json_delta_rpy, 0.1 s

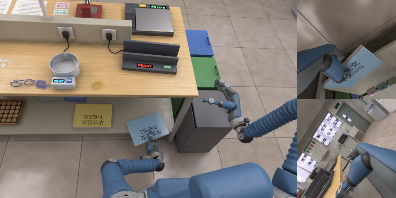R 677 -238 593, 62 79 -2, 79 -62 -2, 154, tips 26 -17 196, 37 167 199, 7 168 200, -22 168 194. L 638 82 10, 100 0 0, 0 0 100, 18, tips 27 -52 198, 37 -96 200, 7 -97 200, -22 -97 194. Camera -45 301 1633, 53 -12 -84, -5 -99 10

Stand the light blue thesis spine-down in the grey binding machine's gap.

{"right": {"position": {"x": 0.0, "y": -0.1, "z": 0.0}}, "left": {"position": {"x": 0.0, "y": -0.1, "z": 0.0}, "grip": 0.00, "thumb": {"thumb_x": 1.6, "thumb_y": -10.4, "thumb_z": -3.1}, "index": {"index_x": -0.6, "index_y": 6.0, "index_z": -1.9}, "middle": {"middle_x": 0.2, "middle_y": 3.3, "middle_z": -0.7}, "ring": {"ring_x": -0.1, "ring_y": 1.6, "ring_z": -0.2}}}
